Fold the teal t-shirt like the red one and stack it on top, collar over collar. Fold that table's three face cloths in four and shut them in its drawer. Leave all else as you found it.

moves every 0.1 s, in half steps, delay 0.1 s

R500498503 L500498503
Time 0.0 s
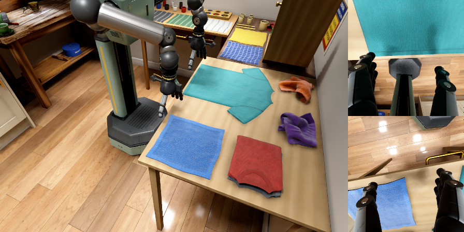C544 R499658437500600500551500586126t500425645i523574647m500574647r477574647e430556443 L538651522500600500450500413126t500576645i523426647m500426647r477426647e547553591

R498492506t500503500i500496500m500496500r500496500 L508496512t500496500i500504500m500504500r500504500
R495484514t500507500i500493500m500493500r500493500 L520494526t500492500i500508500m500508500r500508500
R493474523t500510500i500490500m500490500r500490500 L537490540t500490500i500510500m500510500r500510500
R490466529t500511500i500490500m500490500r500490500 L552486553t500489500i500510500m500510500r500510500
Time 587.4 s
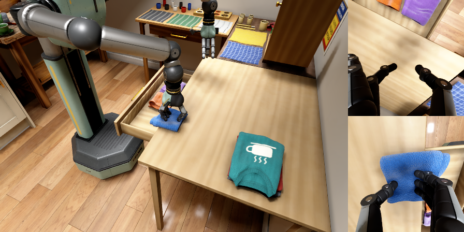C544 R503665424500600500408500540037t500472645i523526646m500526647r477526647e434565414 L551638521503598480506520598040t500530645i523399631m500472647r477398629e495547586

R494474501t500485499i500515500m500515499r500515499
R490464502498500496500t500482499i500513500m500513499r500514499
R485464505495498489500t500486500i500510500m500510500r500510500
R477472508492498482500t500493500i500505500m500505500r500505500
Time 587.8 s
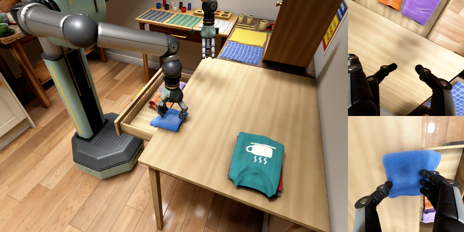C544 R502659425502600499408502540066t500458645i523541647m500541646r477541646e433562412 L551638521503598480506520598040t500530645i523399631m500472647r477398629e495547586

R472478510492500477500t500499500
R466480512491500475500t500501500
R464482513490500476500
R463486516490500476500
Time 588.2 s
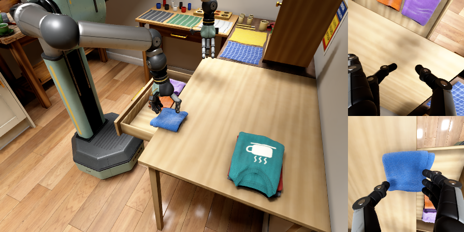C544 R496655427519598492410521539073t500454645i523544647m500544646r477544646e422559402 L551638521503598480506520598040t500530645i523399631m500472647r477398629e495547586

R461492517490500476500
R461496517490500476500
R461500517490500476500
R461502517492500477500
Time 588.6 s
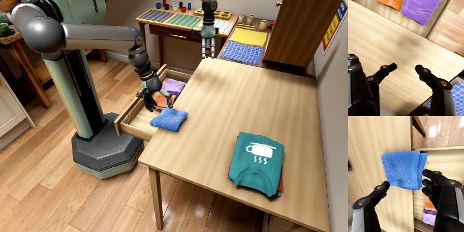C544 R489653430537592484416540536072t500454645i523544647m500544646r477544646e414558395 L551638521503598480506520598040t500530645i523399631m500472647r477398629e495548586

R462504519492500477500e484506489
R466506517490500476500
R471510515490500476500
R476518510491500480500
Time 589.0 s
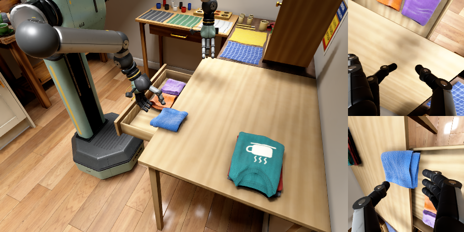C544 R483654433551584479423555533072t500454645i523544647m500544646r477544646e410560393 L551638521503598480506520598040t500530645i523399631m500472647r477398629e495548586

R483528507492500482500
R489538505494500485500
R493538503496500491500
R494530502498500494500
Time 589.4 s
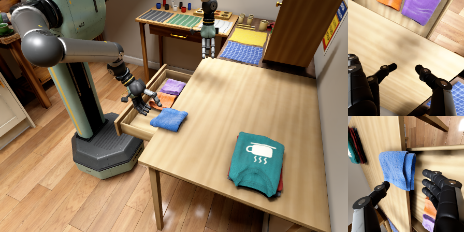C544 R479661435562574474432567529072t500454645i523544647m500544646r477544646e410567392 L551638521503598480506520598040t500530645i523399631m500472647r477398629e495548586

R496516502498500496500
hold
hold
hold
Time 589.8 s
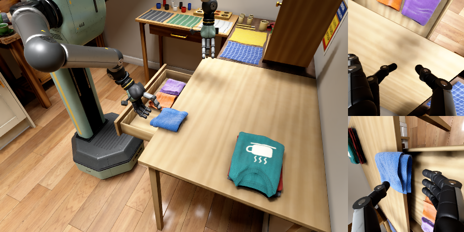C544 R479664435564572473434569529072t500454645i523544647m500544646r477544646e410571392 L551638521503598480506520598040t500530645i523399631m500472647r477398629e495548586

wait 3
R501496502
hold
R498498501
hold
R498500501t500498500i500502500m500502500r500502500
R502504499t500495500i500506500m500506500r500505500
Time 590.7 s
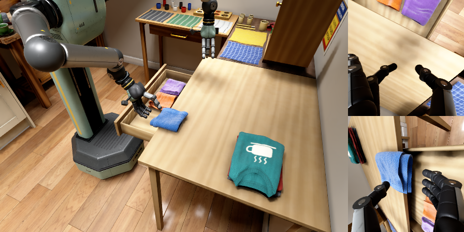C544 R479664435564572473434569529072t500454645i523544647m500544646r477544646e410571392 L551638521503598480506520598040t500530645i523399631m500472647r477398629e495548586

R505510496t500491500i500509500m500509500r500508500
R508514494t500490500i500509500m500509500r500509500
R512516493t500493500
R514518492e503504503
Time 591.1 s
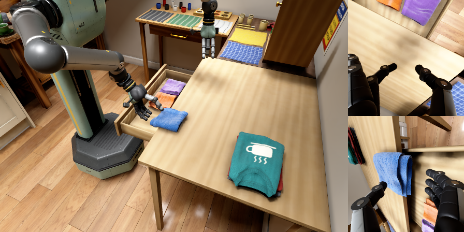C544 R481667434563572473434569529089t500446645i523553647m500553647r477553647e410572392 L551638521503598480506520598040t500530645i523399631m500472647r477398629e495548586

R514518492
R517514493i500501500
R518510492e496518495
R520506491e494520496
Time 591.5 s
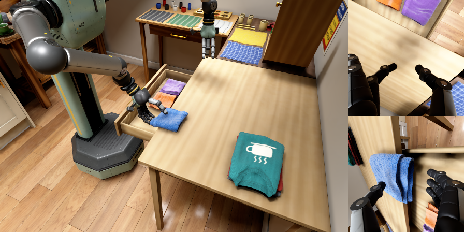C544 R485671432564572473433569529093t500444645i523554647m500554647r477555646e411573392 L551638521503598480506520598040t500530645i523399631m500472647r477398629e495548586

R521502489e496514500
R522500490
R524498490
R524498490
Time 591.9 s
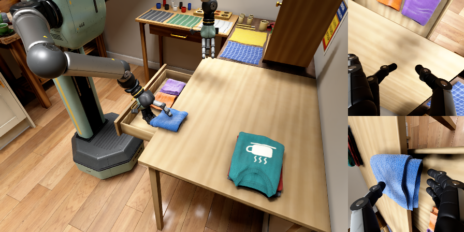C544 R490672429563572473433569529093t500444645i523555647m500554647r477555646e410576392 L551638521503598480506520598040t500530645i523399631m500472647r477398629e495548586

R522496490
R520490491
R517484493
R513478494
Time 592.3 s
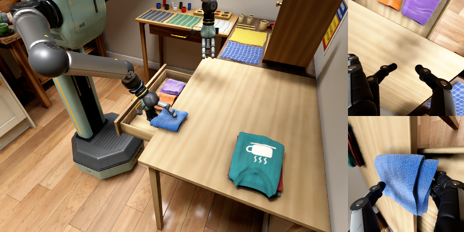C544 R494671427563572473433569529093t500444645i523555647m500554647r477555646e411575392 L551638521503598480506520598040t500530645i523399631m500472647r477398629e495548586

R507474497
R504470498
R500472500
R500478500
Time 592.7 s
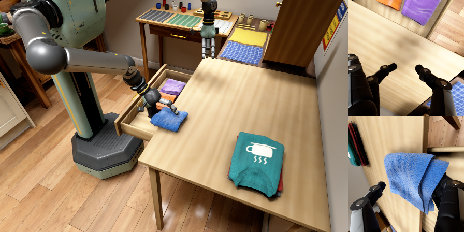C544 R497665426564572473434569529093t500444645i523555647m500554647r477555646e411573392 L551638521503598480506520598040t500530645i523399631m500472647r477398629e495548586

R498486501
R498492501
hold
hold
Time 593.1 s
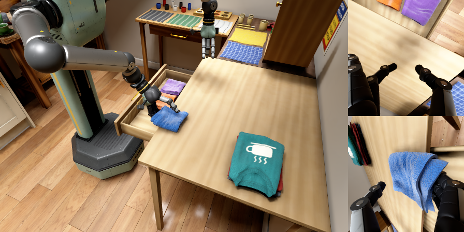C544 R497663426564572473434569529093t500444645i523555647m500554647r477555646e410571392 L551638521503598480506520598040t500530645i523399631m500472647r477398629e495548586

R496500502t500503500i500498500m500498500r500497500
R494500502t500506500i500495500m500494500r500494500
R493500503t500509500i500491500m500491500r500491500
R492500501t500510500i500489500m500489500r500489500
R492500501t500508500i500488500m500489500r500488500
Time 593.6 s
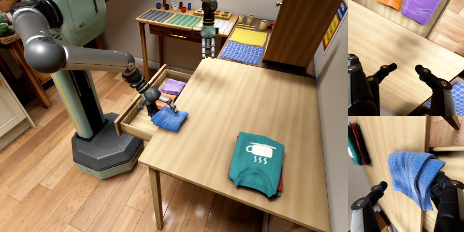C544 R496663427564572473434569529081t500450645i523549647m500548647r477548646e410572392 L551638521503598480506520598040t500530645i523399631m500472647r477398629e495548586

R493500503t500506500i500488500m500488500r500488500
R493500503t500505500i500488500m500488500r500488500
R493500503t500506500i500488500m500488500r500488500
R493500503t500508500i500488500m500488500r500488500
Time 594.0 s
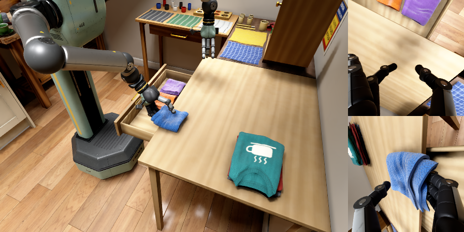C544 R495663427564572473434569529061t500456645i523535647m500535647r477535646e410572391 L551638521503598480506520598040t500530645i523399631m500472647r477398629e495548586

R493502503t500510500i500488500m500488500r500488500
R493502503t500511500i500488500m500488500r500488500
R493500503t500512500i500488500m500488500r500488500
R493500503t500512500i500494500m500495500r500495500
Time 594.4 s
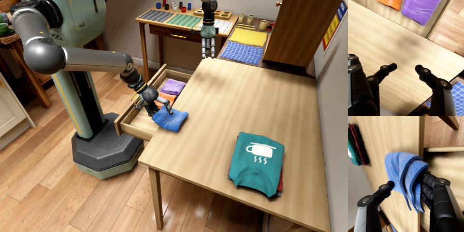C544 R494664428564572473434569529040t500465645i523523647m500522647r477523647e410572391 L551638521503598480506520598040t500530645i523399631m500472647r477398629e495548586

R493500503t500512500i500494500m500495500r500495500
R493502503t500512500
R494502502t500503499i500497499m500497499r500497499
R494502502t500510496i500491498m500491498r500491498
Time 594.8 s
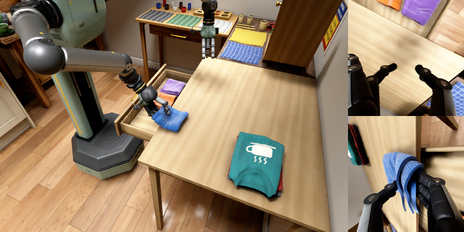C544 R492665428564572473434569529018t500479645i523515647m500515647r477515647e409573391 L551638521503598480506520598040t500530645i523399631m500472647r477398629e495548586

R494502502t500517492i500487496m500487496r500487496
R494502502
R494502502t500512496i500493498r500493498e503498503
R494502502t500508497i500497499m500493498r500498499e503498503
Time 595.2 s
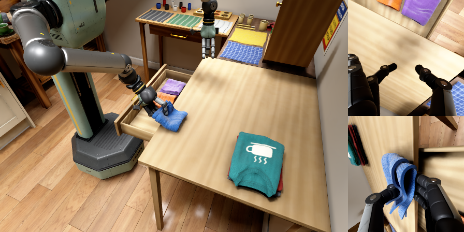C544 R492666428563572473434569529008t500485643i523505644m500510645r477505644e409573391 L551638521503598480506520598040t500530645i523399631m500472647r477398629e495548586

R494502502t500506498i500499500m500494499r500500501e502500504
R493502503t500503499i500500501m500495499
R494502502t500502500i500501501r500501501
R494502502t500501500i500501501m500496499
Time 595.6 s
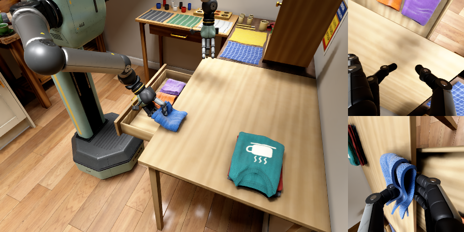C544 R491666429564572473434569529009t500484643i523506645m500510646r477506645e410573391 L551638521503598480506520598040t500530645i523399631m500472647r477398629e495548586

R494502502t500501500
R494502502t500500501i500501500m500497499r500501500
R493502503i500501500
R493502503t500499500m500497499r500501500
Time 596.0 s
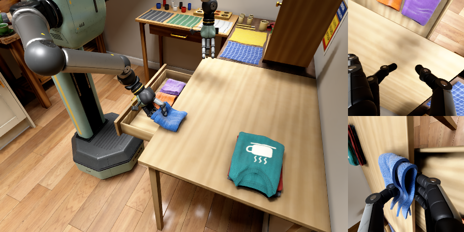C544 R490667429564572473434569529011t500482644i523507646m500511647r477507646e410573391 L551638521503598480506520598040t500530645i523399631m500472647r477398629e495548586

R494502502r500500501
hold
hold
hold
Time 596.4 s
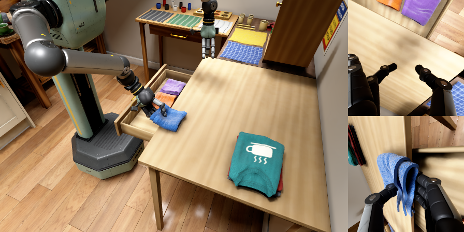C544 R489668430564572473434569529012t500481645i523508646m500510647r477508647e409574391 L551638521503598480506520598040t500530645i523399631m500472647r477398629e495548586

Rt500509501i500507501m500494498r500506500
hold
Rt500509500i500506500
Rm500494497
hold
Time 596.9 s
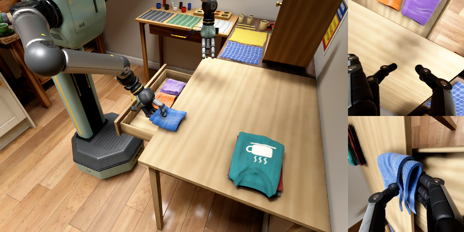C544 R489668430564572473434569529009t500485646i523515647m500512648r477514647e409574391 L551638521503598480506520598040t500530645i523399631m500472647r477398629e495548586

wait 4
R500488500502500504500
R502474499503500507500
R504460498506500513500
R504450500507500517500
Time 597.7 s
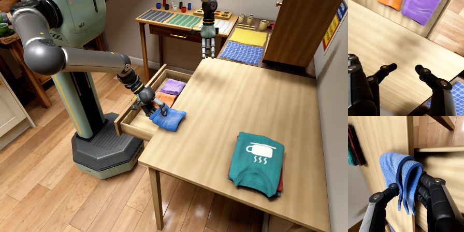C544 R490666429562574474432567529009t500486646i523515646m500512647r477515647e409572391 L551638521503598480506520598040t500530645i523399631m500472647r477398629e495548586

R502446499508500518500
R500448500509502520500
R497448499510502522500
R498448501510502522500
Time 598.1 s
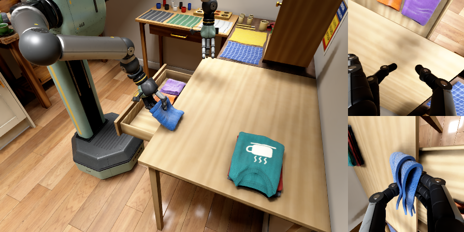C544 R490655429551583479424555534009t500486646i523515646m500512647r477515647e410564392 L551638521503598480506520598040t500530645i523399631m500472647r477398629e495548586

R496450502510504522500
R494454502512504523500
R490464502513510520500e513470516
R488476503511516515500
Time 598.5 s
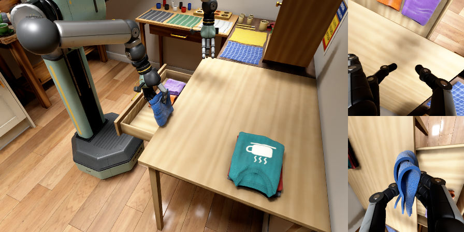C544 R489645430536592485417539539009t500486646i523515646m500512647r477515647e411557394 L551638521503598480506520598040t500530645i523399631m500472647r477398629e495548586

R486484504509520511500e513480514
R483488505508524509500e511476515
R481488506508524509500e507476512
R477490508508524509500e507480510
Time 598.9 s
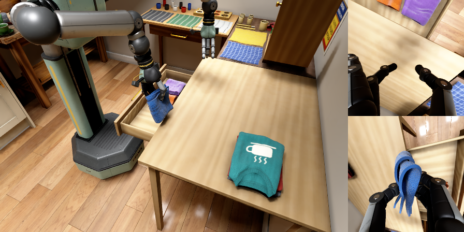C544 R486641430525596488420528554009t500486646i523515646m500512647r477515647e412551396 L551638521503598480506520598040t500530645i523399631m500472647r477398629e495548586

R475490509508524509500e505478511
R473492507508526509500e503474512
R475494507508526509500e500476509
R476496506508524508500e501488506
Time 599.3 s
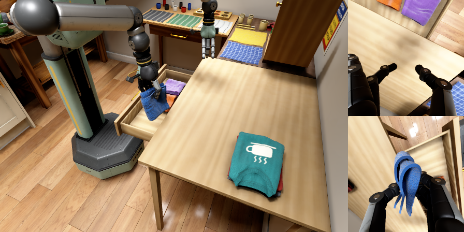C544 R481639432516598490431518570009t500486646i523515646m500512647r477515647e413546398 L551638521503598480506520598040t500530645i523399631m500472647r477398629e495548586

R478498505507524506500e501498502
R480500504504526505500e503502501
R480504504502528504500e503496503
R479506507502528504500e502488506
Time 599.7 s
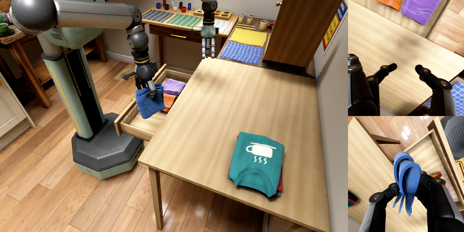C544 R477639433510599493444512582009t500486646i523515646m500512647r477515647e412544399 L551638521503598480506520598040t500530645i523399631m500472647r477398629e495548586

R481506506503528501500e502492506
R480508504501528502500
R480512504501526502500
R480512504503526503500
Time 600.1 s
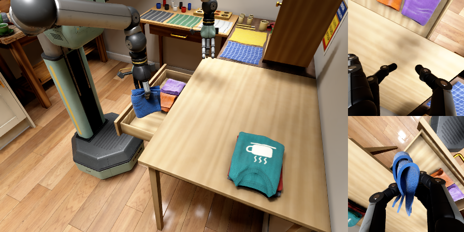C544 R473641434507599492463510592009t500486646i523515646m500512647r477515647e412543400 L551638521503598480506520598040t500530645i523399631m500472647r477398629e495548586

R482512503503528503500
R482514503501528502500
R484514503501526502500
R487514501503528501500
